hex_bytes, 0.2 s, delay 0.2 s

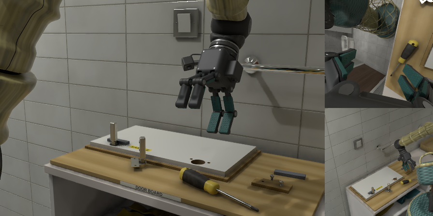R 81 171 681, -30 82 -50, 57 57 59, 112. Camera 344, 0 21 98, 100 0 0

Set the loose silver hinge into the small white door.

91C82F77F76E74460D002
